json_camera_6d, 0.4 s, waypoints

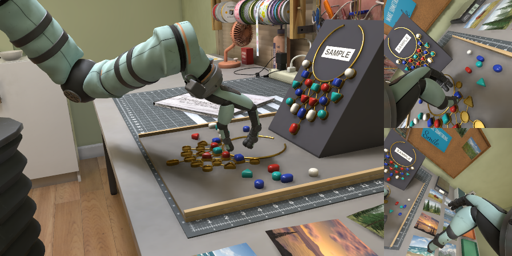R 20 -175 417, 7 95 30, 99 -4 -11, 81, tips 13 -10 103, 18 89 104, 3 90 105. L 84 28 689, 8 95 30, -94 17 -29, 22, tips 13 -22 104, 18 -57 105, 4 -57 105. Camera 286, -7 -95 -30
{"right": {"position": [0.020, -0.175, 0.417], "rotation": [0.096, -0.306, 0.947, 0.993, -0.037, -0.113], "gripper": 0.081, "thumb": [0.013, -0.010, 0.103], "index": [0.018, 0.089, 0.104], "middle": [0.003, 0.090, 0.105]}, "left": {"position": [0.084, 0.028, 0.689], "rotation": [0.330, 0.262, -0.907, -0.941, 0.170, -0.293], "gripper": 0.022, "thumb": [0.013, -0.022, 0.104], "index": [0.018, -0.057, 0.105], "middle": [0.004, -0.057, 0.105]}}

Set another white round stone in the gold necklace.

{"right": {"position": [0.020, -0.175, 0.416], "rotation": [0.096, -0.306, 0.947, 0.993, -0.037, -0.113], "gripper": 0.081, "thumb": [0.013, -0.010, 0.103], "index": [0.018, 0.089, 0.104], "middle": [0.003, 0.090, 0.105]}, "left": {"position": [0.110, 0.016, 0.666], "rotation": [0.128, 0.291, -0.948, -0.989, 0.111, -0.099], "gripper": 0.023, "thumb": [0.013, -0.022, 0.105], "index": [0.018, -0.057, 0.105], "middle": [0.004, -0.056, 0.105]}}
